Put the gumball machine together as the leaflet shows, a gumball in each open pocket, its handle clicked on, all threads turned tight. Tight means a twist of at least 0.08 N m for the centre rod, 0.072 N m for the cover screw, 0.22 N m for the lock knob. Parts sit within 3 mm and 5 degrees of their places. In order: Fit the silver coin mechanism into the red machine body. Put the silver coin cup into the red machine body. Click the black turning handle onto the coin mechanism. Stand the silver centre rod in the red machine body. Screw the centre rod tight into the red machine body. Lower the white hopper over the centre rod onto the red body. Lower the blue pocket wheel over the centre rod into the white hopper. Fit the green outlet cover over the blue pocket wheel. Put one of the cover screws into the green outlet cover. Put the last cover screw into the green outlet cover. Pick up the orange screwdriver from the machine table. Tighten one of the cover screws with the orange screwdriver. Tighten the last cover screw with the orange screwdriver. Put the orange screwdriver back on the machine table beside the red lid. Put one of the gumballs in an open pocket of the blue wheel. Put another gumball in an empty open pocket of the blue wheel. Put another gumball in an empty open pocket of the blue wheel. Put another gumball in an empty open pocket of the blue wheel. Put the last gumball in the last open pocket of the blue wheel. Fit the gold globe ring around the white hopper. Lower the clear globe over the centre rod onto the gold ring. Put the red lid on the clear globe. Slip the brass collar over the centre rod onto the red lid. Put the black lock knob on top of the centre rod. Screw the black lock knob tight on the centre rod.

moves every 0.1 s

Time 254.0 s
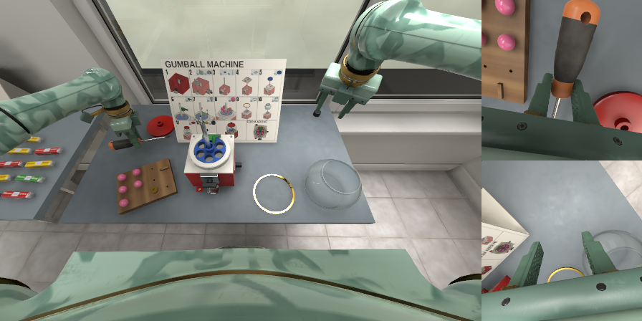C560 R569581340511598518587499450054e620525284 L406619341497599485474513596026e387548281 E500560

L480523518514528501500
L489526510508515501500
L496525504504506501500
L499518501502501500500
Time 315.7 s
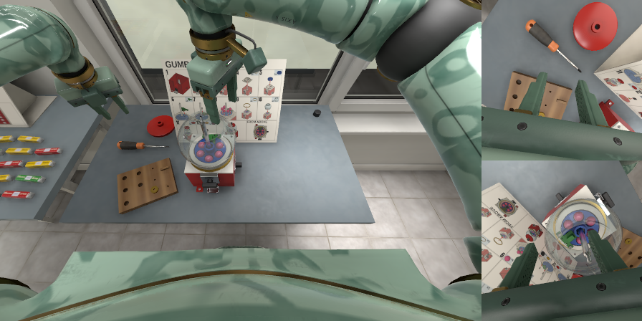C560 R496564323504600501459503409069e565522308 L411581340490598518587500549040e376535270 E500560

R557512510501467495500e544523498
R556513511501468495500e544523495
R555514511500469495500e544517491
R556515512500468495500e544514488
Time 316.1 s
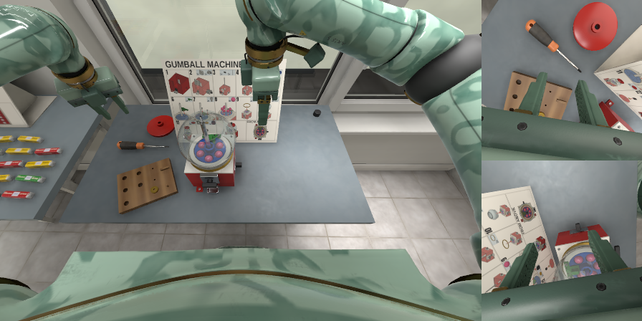C560 R519569328508600505504505400069e583531306 L411581340490598518587500549040e376535270 E500560

R555514512501469495500e543514485
R554514511501469495500e541520482
R554514512501469495500e540520479
R554514512501469495500e537522477
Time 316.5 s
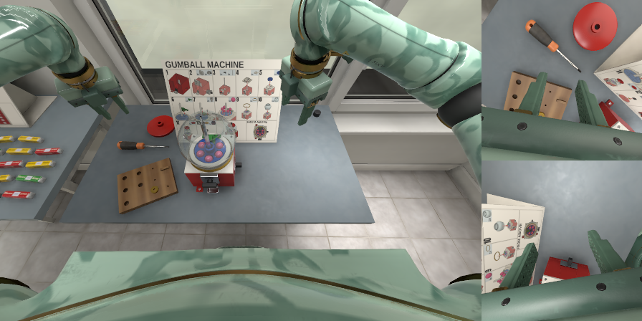C560 R542576333510599510548504412069e601539298 L411581340490598518587500549040e376535270 E500560

R553514512501470496500
R553514512501470496500
R547512511501473496500
R537509508501479496500
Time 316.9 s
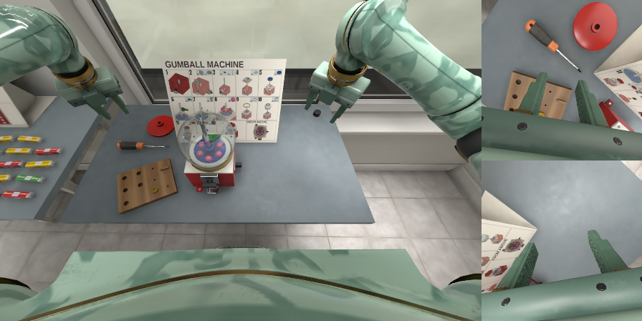C560 R561581337510598515577502436069e613550288 L411581340490598518587500549040e376535270 E500560

R523506505501487497500e511507487
R510503502501494499500e506500494
hold
R500500500500500500500
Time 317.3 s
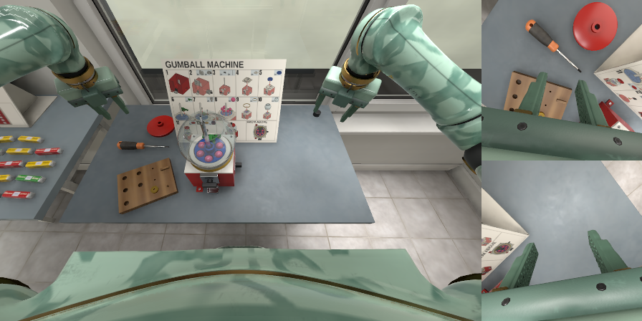C560 R570583339510598517586501450069e616552284 L411581340490598518587500549040e376535270 E500560

R500499500
B501500500
B505500500
B510500499
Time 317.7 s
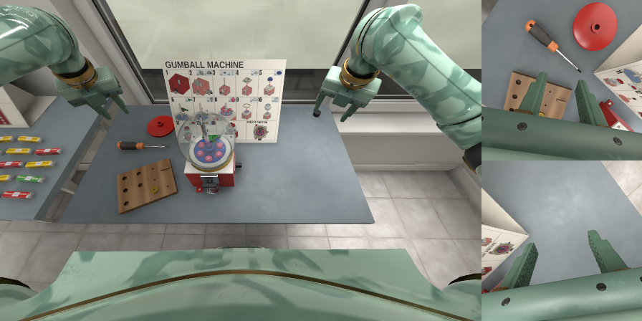C560 R570583340510598517586500450069e616552285 L411581340490598518587500549040e376535271 E500560

B515499499
B518499498
B521499498
B521499498
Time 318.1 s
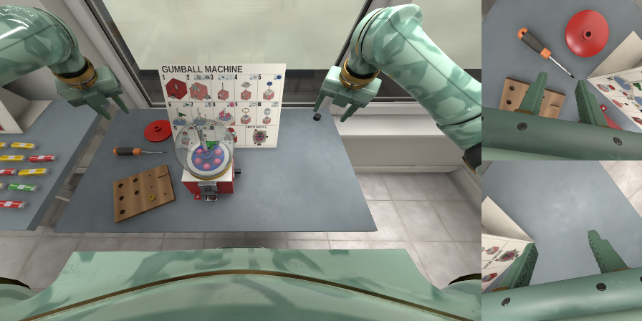C560 R570583339510598517586500450069e616552284 L411581340490598518587500549040e376535270 E500560

B520499499
B517499499
B513500499
hold
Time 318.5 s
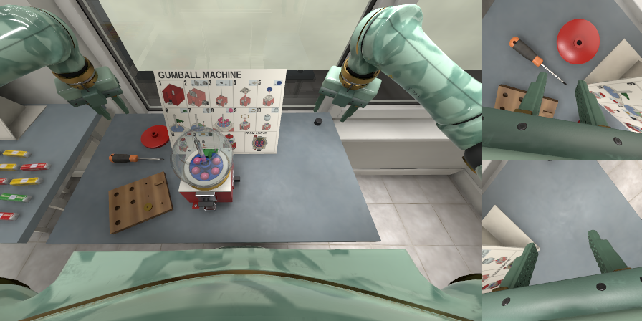C560 R570583339510598517586500449069e616552284 L411581340490598518587500549040e376535270 E500560

hold
hold
hold
hold
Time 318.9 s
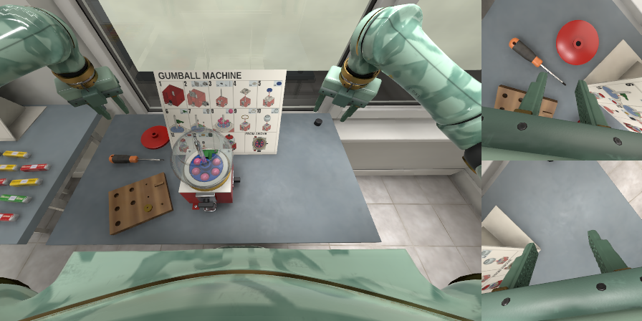C560 R570583339510598517586500449069e616552284 L411581340490598518587500549040e376535271 E500560

hold
hold
L500510504499500499510
L500523510497500498500
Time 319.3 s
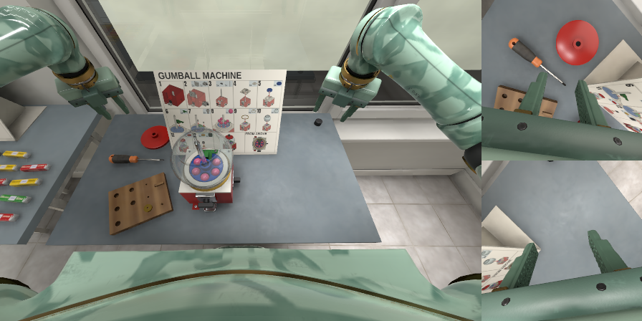C560 R570583339510598517586500450069e616552284 L411583341491598517587500549040e377535271 E500560

L499536516495499497500
L499543520494499497500
L499547522494500497500
L500547522494500497500
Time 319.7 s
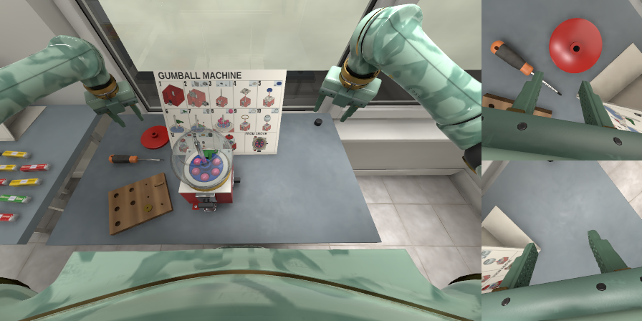C560 R570583339510598517586500450069e616552284 L410599349495599509587500550050e383543278 E500560

L501547522494499497500
L503545521495499497500
L503535516497500498500
L502525511499500499500
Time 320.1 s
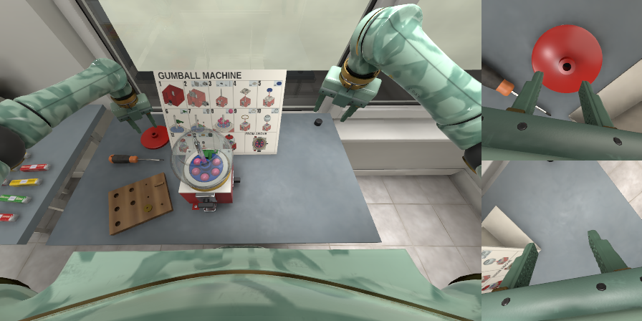C560 R570583339510598517586500449069e616552284 L411618357499600500586500551050e395551287 E500560

L501512506
hold
hold
L500499500500500500500
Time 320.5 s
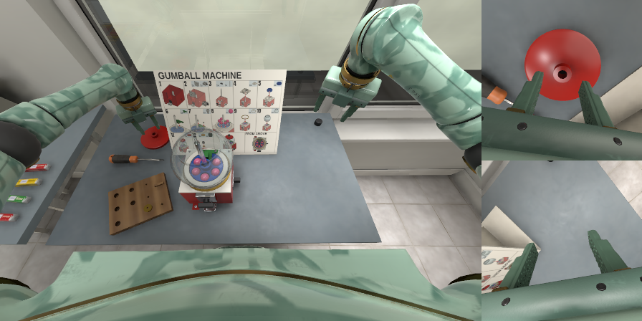C560 R570583339510598517586500449069e616552284 L411621359500600500586500551050e397553289 E500560

hold
hold
hold
hold
L501509500
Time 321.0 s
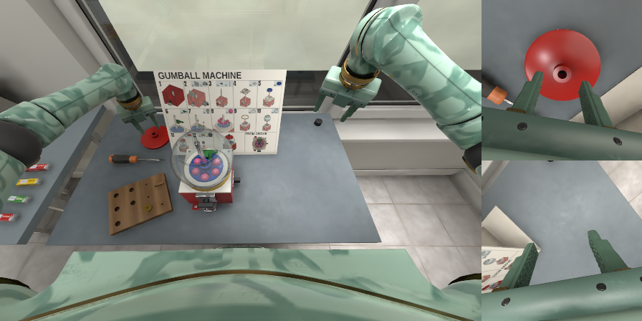C560 R570583339510598517586500449069e616552284 L411621359500600500586500551050e398553289 E500560

L501519500
L501523500
L500518500
L500511500
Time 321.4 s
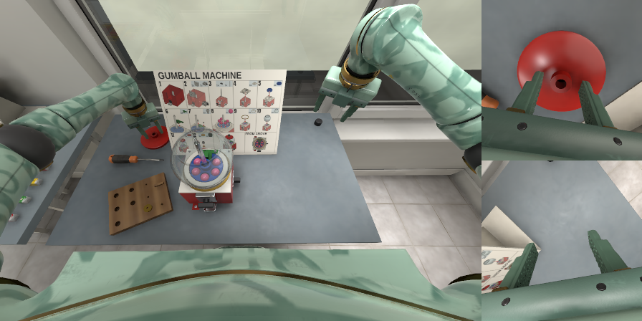C560 R570583339510598517586500450069e616552284 L412629359500600500586500551050e401557290 E500560

hold
hold
L500499499
hold
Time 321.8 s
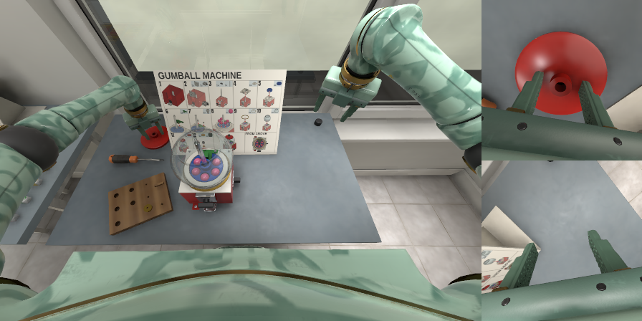C560 R570583339510598517586500449069e616552284 L412630359500600500586500551050e401557290 E500560

L500499499500500499460
L500499499500500499460
L500499500500500500460
L500500500500500500490
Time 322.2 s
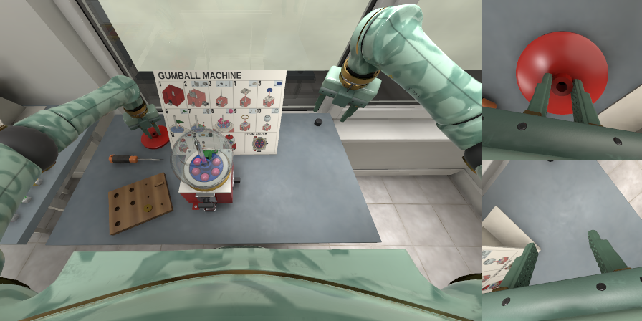C560 R570583339510598517586500449069e616552284 L412630359500600500586500551027e401557290 E500560

L500500500500500500490
L500500499500500500490
hold
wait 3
L500488499
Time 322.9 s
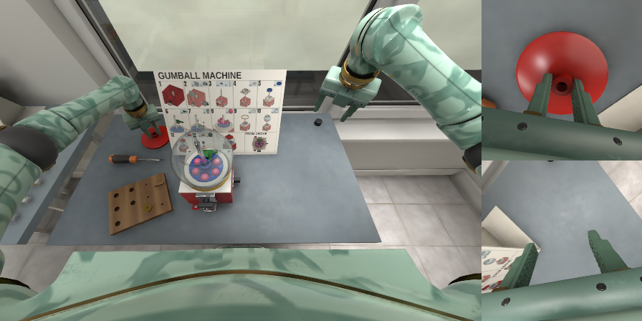C560 R570583339510598517586500449069e616552284 L412630359500600500586500551027e401557289 E500560

L500475498
L499462492e480480493
L499455484
L500452477
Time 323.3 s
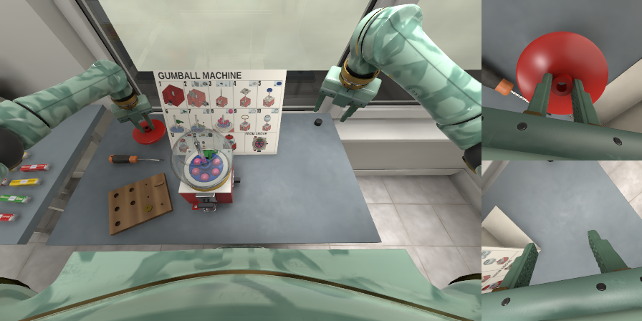C560 R570583339510598517586500449069e616552284 L411614355500600501586500551027e393551286 E500560

L504452472
L509452470
L514453470
L520455471
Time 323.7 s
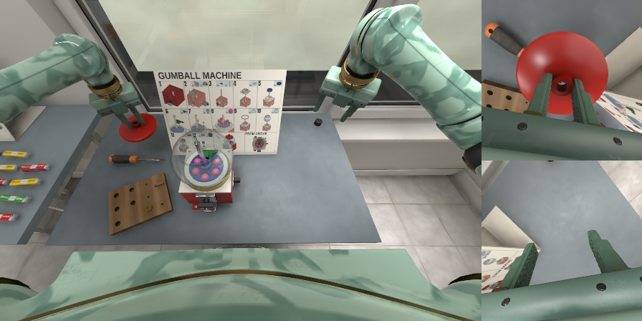C560 R570583339510598517586500449069e616552284 L415598344500600501586500551027e383542279 E500560

L526457472
L531459474
L534461476
L536463477
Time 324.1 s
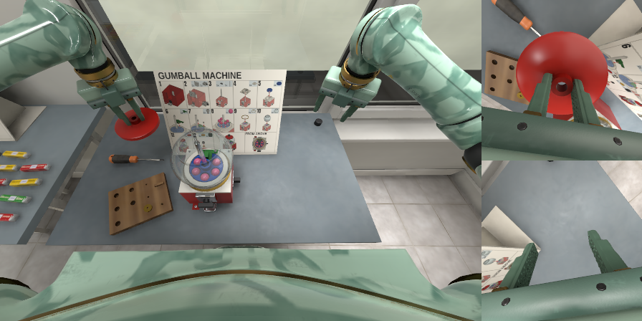C560 R570583339510598517586500449069e616552284 L428580332500600500586500550027e381534277 E500560

L538462477
L539464477
L541465478500500500500
L542468477
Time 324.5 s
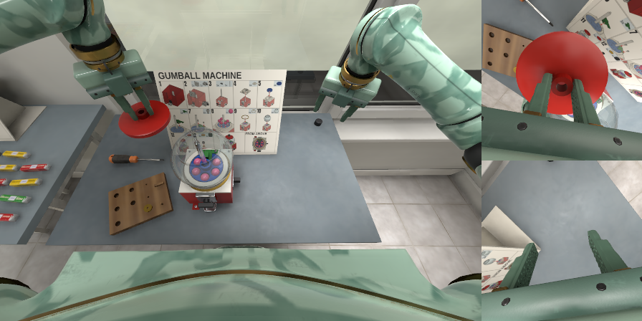C560 R570583339510598517586500449069e616552284 L444566323500600500586500550027e385525282 E500560

L543471476
L545477475
L548482475
L549490475
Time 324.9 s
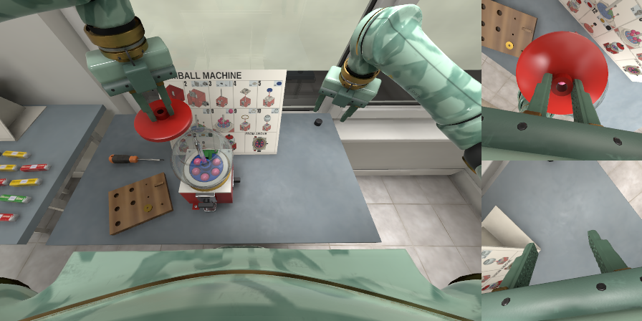C560 R570583339510598517586500449069e616552284 L463557313499600500586500550027e394515288 E500560

L547496476
L538501480
L527502486
L515501492
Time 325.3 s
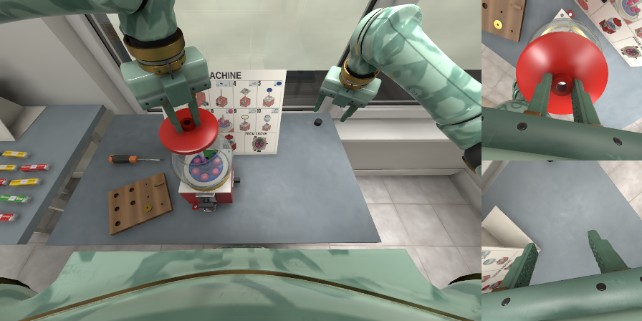C560 R570583339510598517586500449069e616552284 L476558306499600500586501550027e405511295 E500560

hold
hold
L500499499
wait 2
L500503499
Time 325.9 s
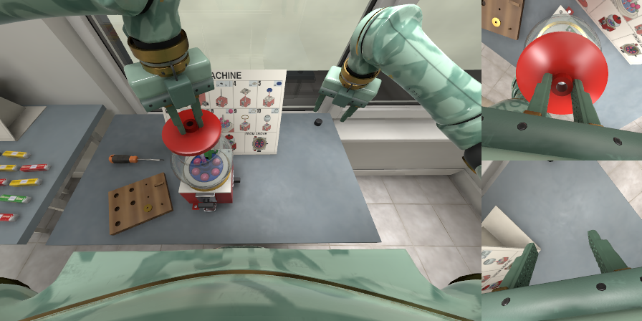C560 R570583339510598517586500449069e616552284 L478558306500600500586500550027e406511296 E500560

L500511498500499500500
L500516497
L500517498
L500516499
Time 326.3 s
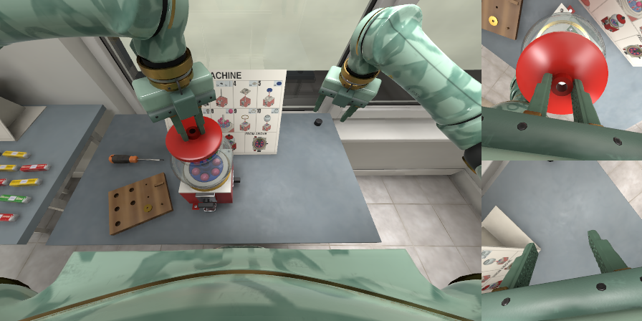C560 R570583339510598517586500449069e616552284 L478564305500600500586500551027e406514296 E500560

L500514500
L500511500
L501508500
L501507499
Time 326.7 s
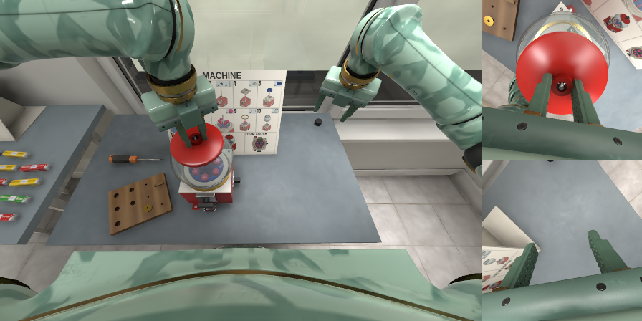C560 R570583339510598517586500449069e616552284 L478569305500600500586500551027e406518297 E500560

L500507499
L500506499
L500503500
hold
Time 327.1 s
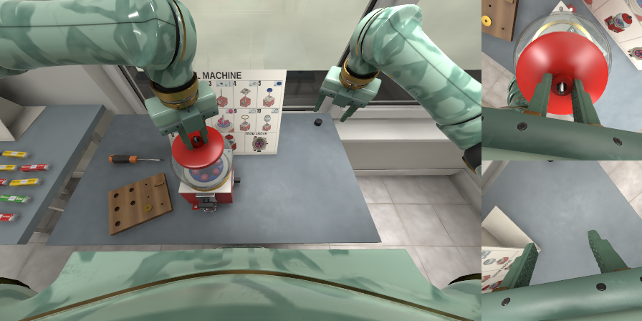C560 R570583339510598517586500449069e616552284 L478572306500600500586500551027e406520298 E500560

hold
L500500499500500500517
hold
hold
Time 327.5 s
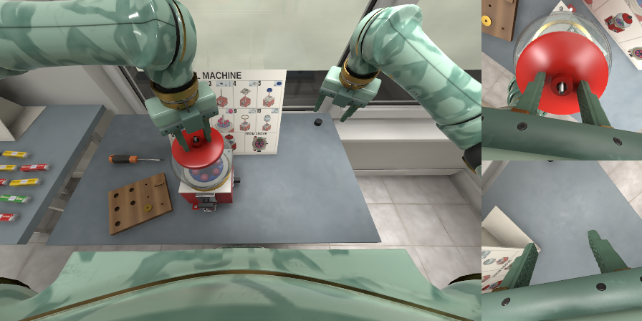C560 R570583339510598517586500450069e616552284 L478572306500600500586500551044e406520298 E500560

L500500500
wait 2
L500492499
L500485499
L500480500
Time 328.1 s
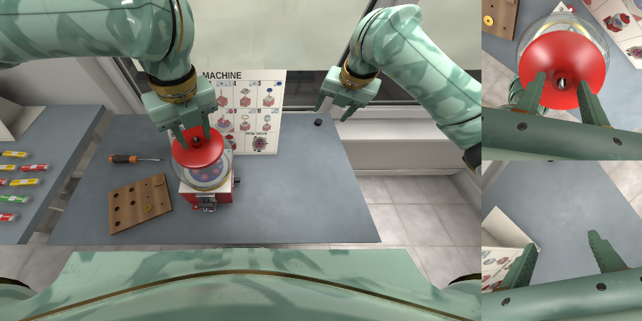C560 R570583339510598517586500449069e616552284 L478568305500600500586500551044e406518297 E500560

L500480500
L500481500
L500484500
L500491499
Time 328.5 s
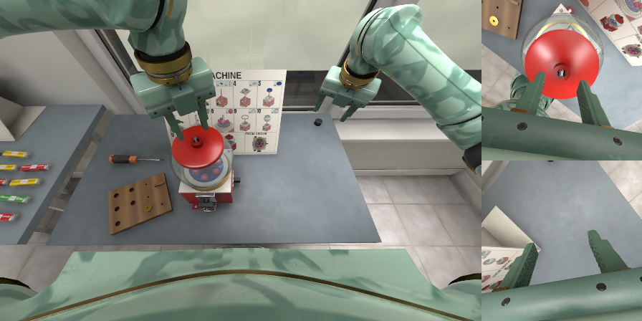C560 R570583339510598517586500449069e616552284 L478561306500600500586500551044e406512296 E500560

hold
L500499499
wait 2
Le502513504
L500500500e503525507
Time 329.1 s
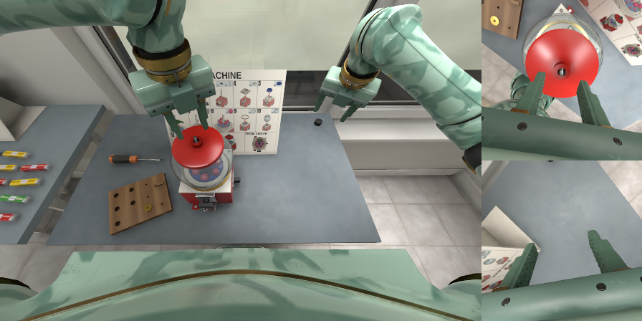C560 R570583339510598517586500449069e616552284 L478560305500600500586500551044e407513297 E500560

Le505530508
L500500500e506528507
Le505523505
hold
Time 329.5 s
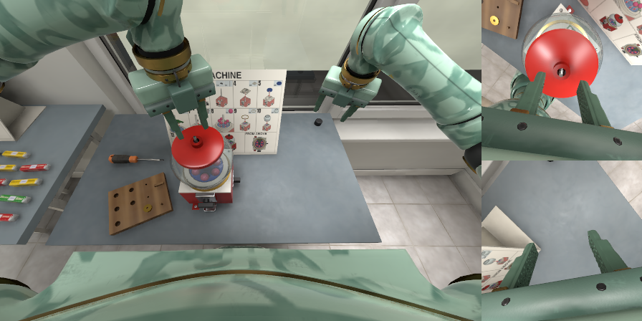C560 R570583339510598517586500450069e616552284 L478560305500600499586500551044e408525299 E500560

hold
hold
L488496497
L475494493
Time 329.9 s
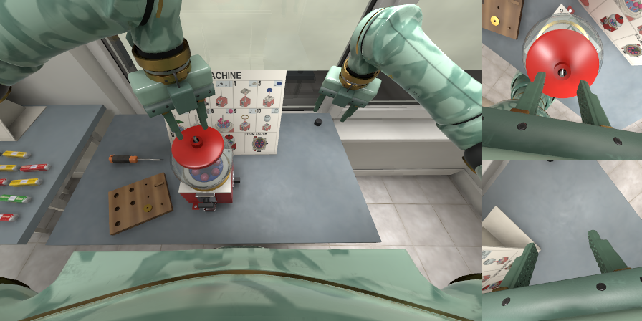C560 R570583339510598517586500449069e616552284 L478561305500600499586501551044e407525299 E500560

L461499489
L452507487
L450518487
L453527488500500501500
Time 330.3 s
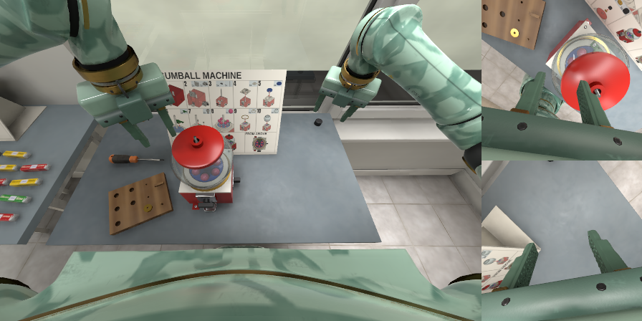C560 R570583339510598517586500450069e616552284 L459563301500600500586500551044e390528287 E500560

L458535489
L463540489
L469544491
L473547492500501500500
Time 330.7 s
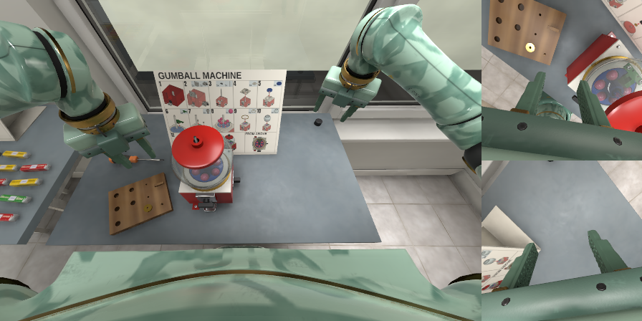C560 R570583339510598517586500450069e616552284 L443579297500600500586500551044e377540271 E500560

L476549491
L478550489
L481549487
L482549483
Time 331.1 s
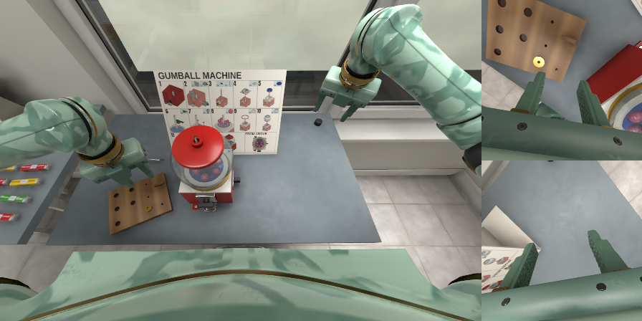C560 R570583339510598517586500450069e616552284 L434600293500600500586500551044e372548256 E500560

L484546479
L485543477
L489534480
L492524484
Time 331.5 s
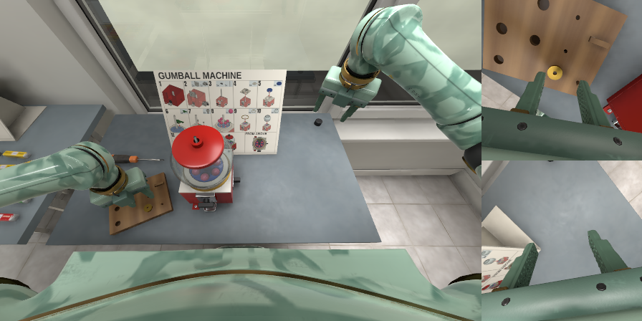C560 R570583339510598517586500450069e616552284 L427618285499600500586500551044e369549246 E500560

L496512491
hold
hold
hold
hold
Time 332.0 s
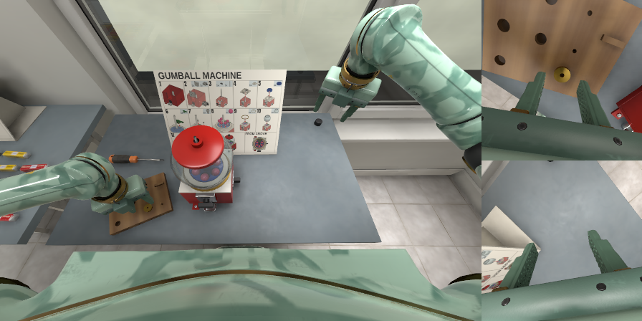C560 R570583339510598517586500449069e616552284 L426622283499600500586500551044e368549244 E500560

L501508499
L502516499
L502519499
L501516500
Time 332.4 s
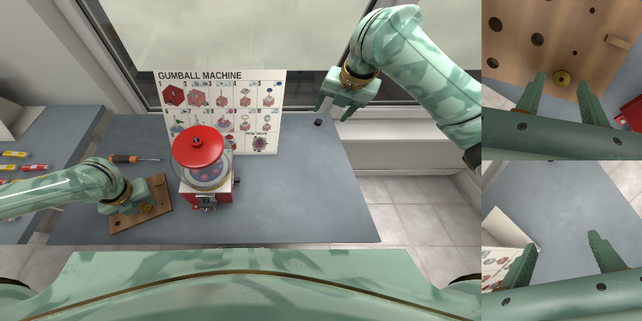C560 R570583339510598517586500449069e616552284 L427627283499600500586500551044e369552244 E500560

L500510499
hold
hold
hold
L500499500500501500460
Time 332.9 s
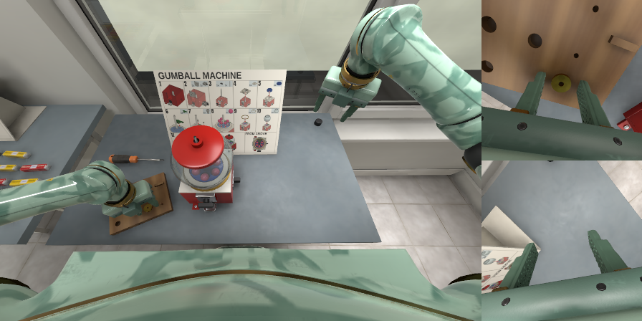C560 R570583339510598517586500449069e616552284 L427630282499600500586500551044e369553244 E500560

L500499500500501500460
L500500500500500500460
hold
hold
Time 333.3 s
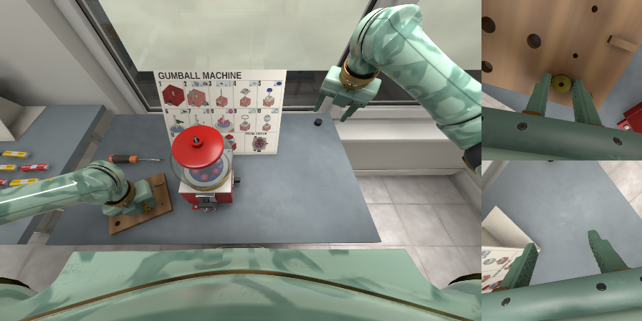C560 R570583339510598517586500449069e616552284 L427630283499600500586500550025e369553244 E500560

L500499499500500500490
L500499499500500500490
L500500500500500500490
L500500500
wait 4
L500487500
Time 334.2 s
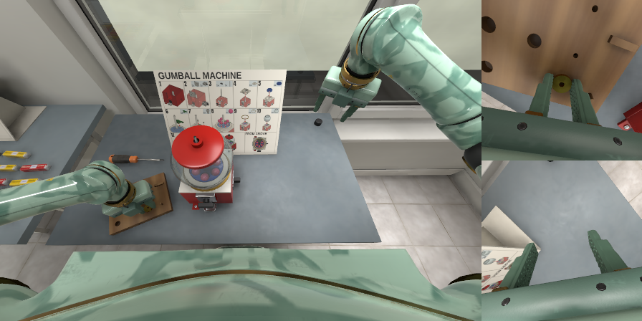C560 R570583339510598517586500449069e616552284 L427630282499600500586500550025e369553244 E500560

L501474502
L505462510
L510457519
L515452524
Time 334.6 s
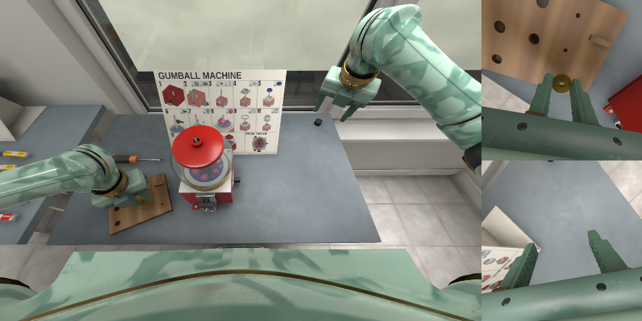C560 R570583339510598517586500449069e616552284 L429616286500600501586500550025e369549247 E500560

L519450525
L522448520500500500500
L524447515
L525447509
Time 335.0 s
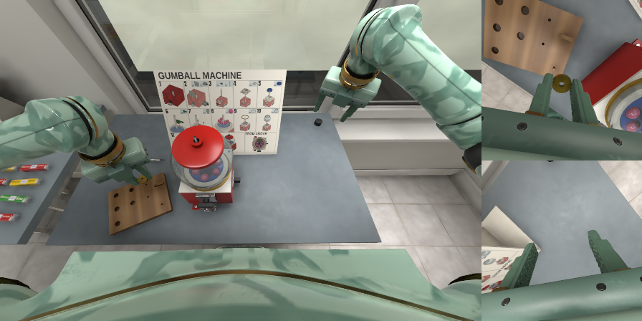C560 R570583339510598517586500449069e616552284 L437594294500600501586500550025e373548261 E500560

L528448505
L532450502
L537454502500500500500
L543460503
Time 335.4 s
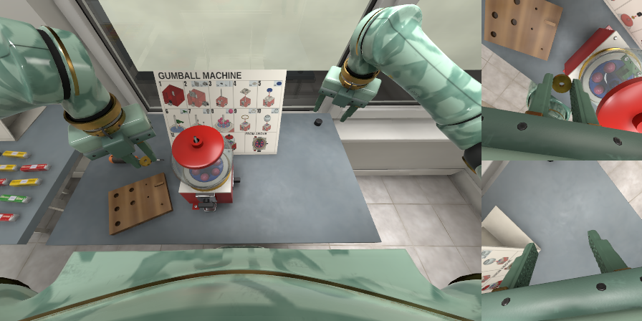C560 R570583339510598517586500449069e616552284 L448576296500600501587500550025e382537278 E500560

L548467506500500500500
L553477510
L553487512
L545494512501500500500e543494527
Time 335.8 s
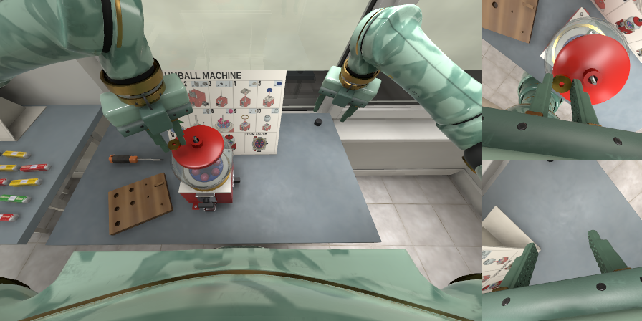C560 R570583339510598517586500449069e616552284 L468564299499600500587501550025e401526295 E500560

L533498509e533500518
L517500505
L506500502
hold
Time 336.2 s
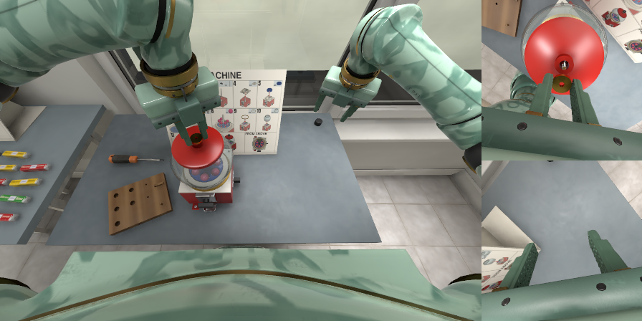C560 R570583339510598517586500449069e616552284 L480563302499600501587501550025e410525300 E500560

hold
hold
L499500501
L497501503
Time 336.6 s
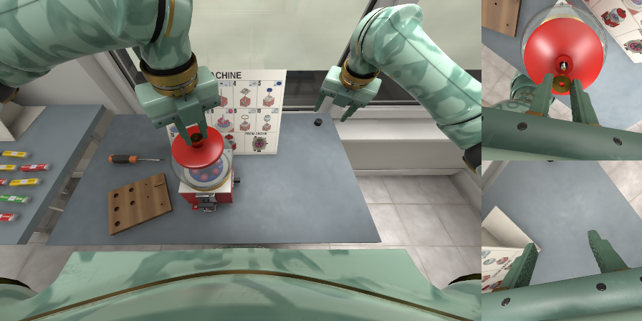C560 R570583339510598517586500449069e616552284 L480563302499600501587500550025e410526300 E500560

L496502504500499500500
L497502505
L497502504
L497503503
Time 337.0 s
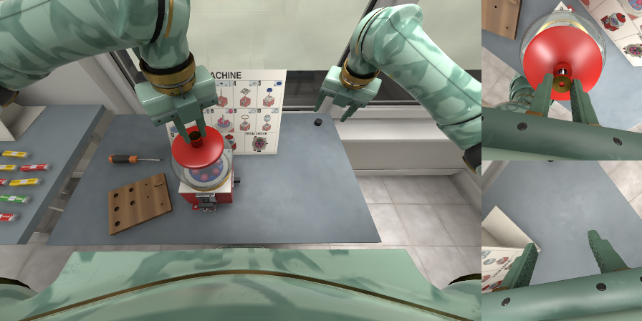C560 R570583339510598517586500449069e616552284 L478564304499600501586500551025e409527300 E500560

L497503503500500499500
L498503503
L499504502
L500505500
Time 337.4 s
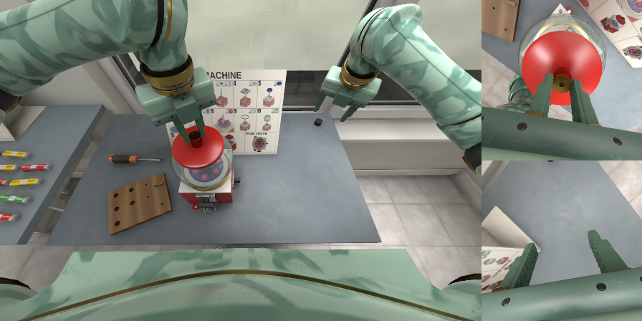C560 R570583339510598517586500449069e616552284 L478566306500600501586500551025e408529299 E500560

L500506499
L500506499
L500505499
L500505499
